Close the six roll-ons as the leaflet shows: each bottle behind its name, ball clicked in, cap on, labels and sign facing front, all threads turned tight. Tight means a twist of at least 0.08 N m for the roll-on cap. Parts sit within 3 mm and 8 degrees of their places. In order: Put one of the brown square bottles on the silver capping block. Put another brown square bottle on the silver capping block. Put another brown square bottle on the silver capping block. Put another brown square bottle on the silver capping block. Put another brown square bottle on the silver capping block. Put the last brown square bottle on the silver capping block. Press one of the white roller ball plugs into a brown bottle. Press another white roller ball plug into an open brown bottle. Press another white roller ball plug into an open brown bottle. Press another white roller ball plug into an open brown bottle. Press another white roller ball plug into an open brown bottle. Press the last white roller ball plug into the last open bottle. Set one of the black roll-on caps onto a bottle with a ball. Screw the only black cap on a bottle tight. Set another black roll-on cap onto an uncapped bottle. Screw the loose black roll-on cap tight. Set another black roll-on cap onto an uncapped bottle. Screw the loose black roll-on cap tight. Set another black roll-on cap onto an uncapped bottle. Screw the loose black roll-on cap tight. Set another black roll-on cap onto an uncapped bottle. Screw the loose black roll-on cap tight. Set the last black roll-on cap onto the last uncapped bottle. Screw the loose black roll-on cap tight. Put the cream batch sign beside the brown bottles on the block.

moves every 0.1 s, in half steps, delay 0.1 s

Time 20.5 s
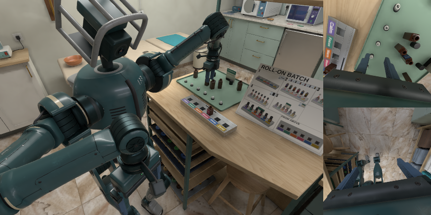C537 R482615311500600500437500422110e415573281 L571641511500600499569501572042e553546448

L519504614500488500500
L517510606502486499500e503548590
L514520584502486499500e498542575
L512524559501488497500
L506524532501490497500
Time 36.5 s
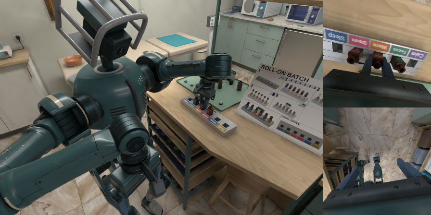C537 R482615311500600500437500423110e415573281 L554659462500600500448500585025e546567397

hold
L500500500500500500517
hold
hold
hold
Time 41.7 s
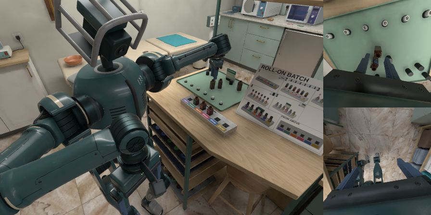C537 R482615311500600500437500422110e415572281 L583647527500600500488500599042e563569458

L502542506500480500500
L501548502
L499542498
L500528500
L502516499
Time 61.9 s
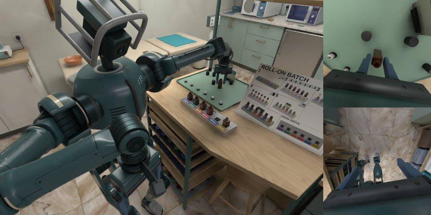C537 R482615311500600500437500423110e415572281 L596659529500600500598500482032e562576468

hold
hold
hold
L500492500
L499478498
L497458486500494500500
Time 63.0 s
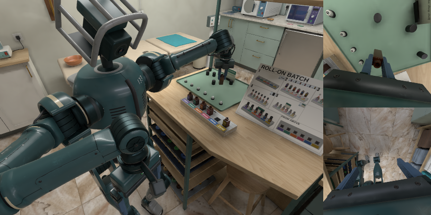C537 R482615311500600500437500423110e415572281 L592643514501600500600499496025e562564453

L462484374499478503500
L461494372498478501500e464470386
L461498372498476501500e456478388
L461500372499476503500e450486388
L461500372501476502500e439494388
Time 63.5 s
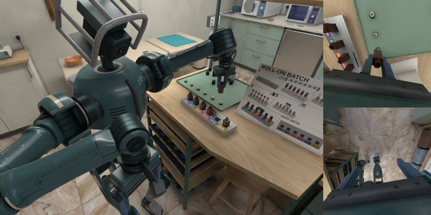C537 R482615311500600500437500423110e415572281 L582640480501600500598499518025e554555422

L462502374501476502500
L462504374499476503500
L464510379499478503500
L467518397498476501500
L474528418498476501500e445512449
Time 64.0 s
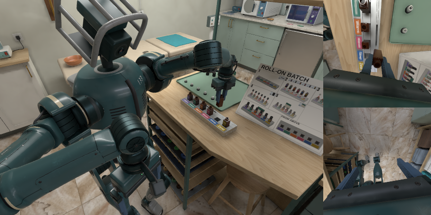C537 R482615311500600500437500423110e415572281 L572641447500600500592500538025e535556393

L484532446498480501500e470502479
L490530472501484502500e491498497
L497522491500488500500e501498502
L501512496e506502504
L499506498
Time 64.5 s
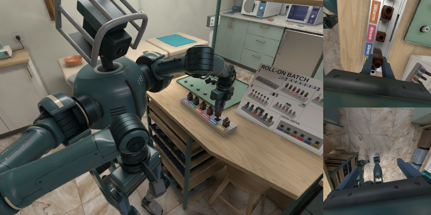C537 R482615311500600500437500422110e415572281 L569648437500600500585500552025e528557386

hold
hold
hold
L499506498501500502500
L501514496
L501522497
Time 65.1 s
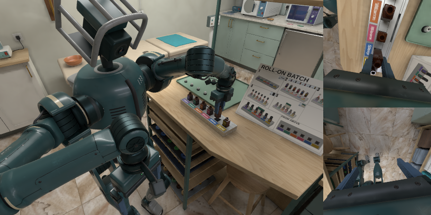C537 R482615311500600500437500422110e415572281 L569649437500600500585500552025e528558386

L500526500
L498528501
L500528500
L500524500
L500518500
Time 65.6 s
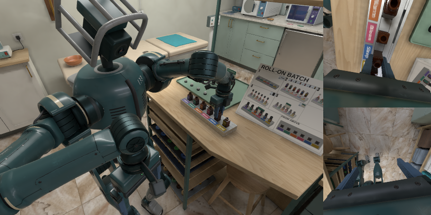C537 R482615311500600500437500423110e415572281 L569656437500600500585500552025e531561386

hold
L498502501
hold
hold
L500500500501500502510
hold
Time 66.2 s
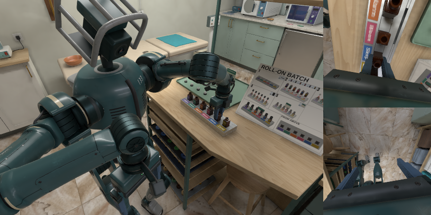C537 R482615311500600500437500423110e415572281 L569658437500600500585500552025e532563386

hold
hold
L500492500
L500478500
L501458502501498497500
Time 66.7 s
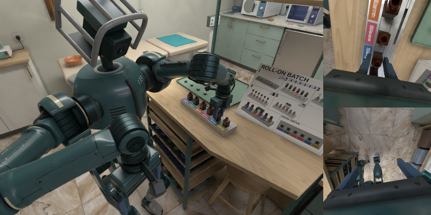C537 R482615311500600500437500422110e415572281 L569658437499600500585501552035e532563386

L499442504501496497500e474460505
L496440525500490500500e491442528
L491456556498478501500e517450543
L490476588500470500500e543472553
L487490612501468502500e563486567
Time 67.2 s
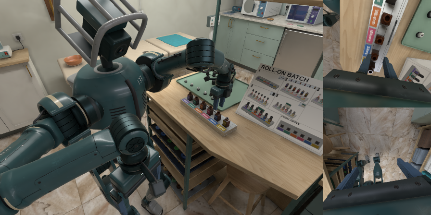C537 R482615311500600500437500423110e415572281 L568645443500600500580500560035e529552391

L486496623501468502500e574492581
L485500630500468500500
L485500630502468499500
L485502630502468499500
L485502630502466499500
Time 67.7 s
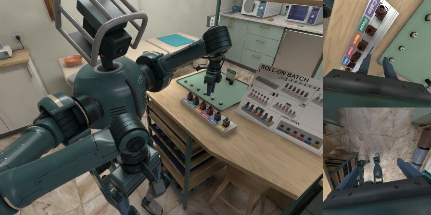C537 R482615311500600500437500422110e415572281 L564643475500600500559500581035e547550413

L485506630500466500500
L486514627500468500500e537524616
L486524627502468499500e529530617
L488538614502468499500e522540609
L489554599502468499500e515548601
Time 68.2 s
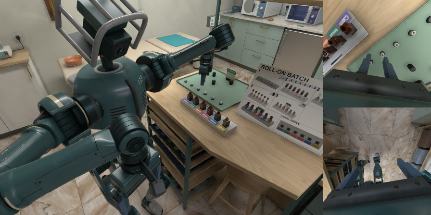C537 R482615311500600500437500422110e415572281 L560646509500600500532500595035e559556443

L494566570502476499500
L498568537502486499500
L502556512
L501540502
L502524499
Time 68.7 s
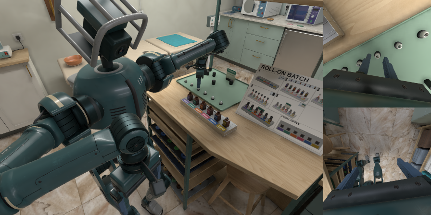C537 R482615311500600500437500423110e415573281 L558662526500600500515500599035e561567462

L502514499
hold
hold
L500500500
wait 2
L499500498500500500465
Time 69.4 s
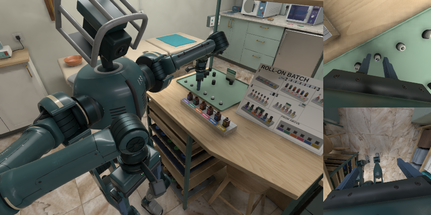C537 R482615311500600500437500422110e415573281 L558665526500600500515500599035e561568463

hold
hold
hold
hold
hold
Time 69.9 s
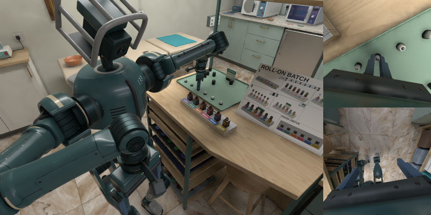C537 R482615311500600500437500422110e415573281 L558665525500600501515500599015e561568463

L500494500
L500480500
L498456494498494501500
L493430485498486501500
L484418465500476500500
